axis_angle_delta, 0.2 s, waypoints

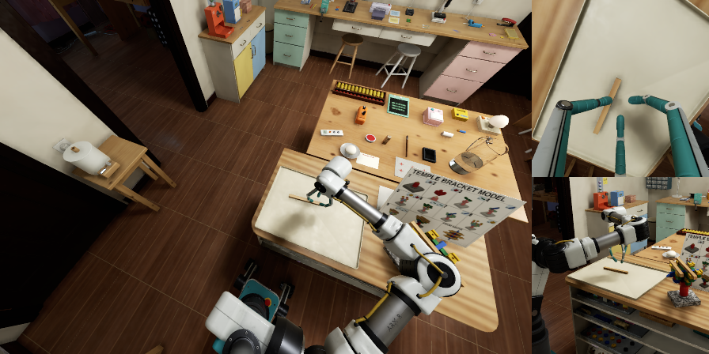R 627 -30 98, -1 -1 -100, -99 -11 1, 36, tips 0 -24 200, 21 12 199, -21 12 200. Base. Camera 221 27 932, 41 24 -88, 50 -87 -1

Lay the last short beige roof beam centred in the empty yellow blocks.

position: 0.5 4.8 -2.9; rotation: 0.05 -0.06 1.00 5.4; gripper: 3.6; thumb: 0.0 0.0 0.0; index: 0.0 0.0 0.0; middle: 0.0 0.0 0.0
base: 0.0 0.0 0.0
